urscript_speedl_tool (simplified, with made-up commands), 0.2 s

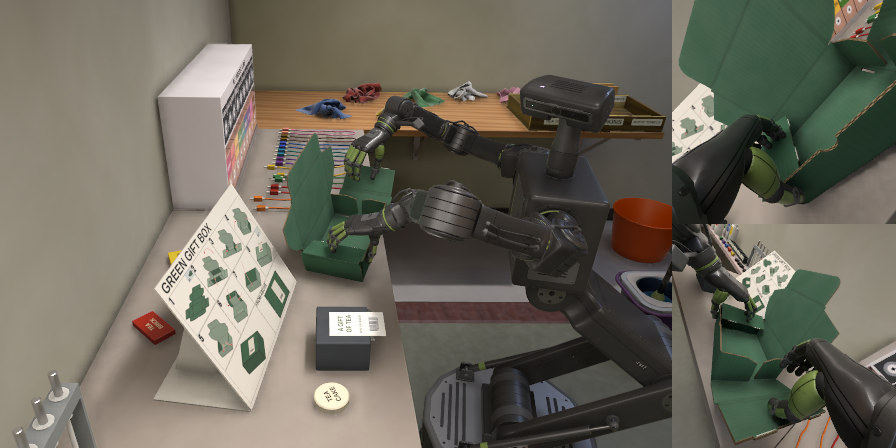R 94 636 1431, -14 97 -19, -76 -23 -61, 49, tips 15 15 124, 21 79 126, 4 80 125, -12 80 121, -27 82 109. L 51 730 1176, -27 96 6, 91 27 -30, 81, tips 13 3 124, 21 -92 125, 5 -95 124, -12 -87 121, -27 -89 109. Base. Camera 804, 1 49 87, 100 -2 0

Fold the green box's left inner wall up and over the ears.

right: speedl(in_tool([-0.073, -0.101, -0.032, -0.18, 0.36, 0.59]), a=5)
right: rq_move(122)
right: set_thumb([0.000, 0.000, 0.000])
right: set_index([0.000, 0.000, 0.000])
right: set_middle([0.000, 0.000, 0.000])
right: set_ring([0.001, -0.005, 0.001])
right: set_little([0.000, 0.000, 0.000])
left: speedl(in_tool([0.002, 0.000, 0.000, 0.00, 0.00, 0.00]), a=5)
left: rq_move(79)
left: set_thumb([0.000, 0.005, 0.000])
left: set_index([0.000, 0.000, 0.000])
left: set_middle([0.000, 0.000, 0.000])
left: set_ring([0.000, 0.000, 0.000])
left: set_little([0.000, 0.000, 0.000])
set_base([0.000, 0.000, 0.00])
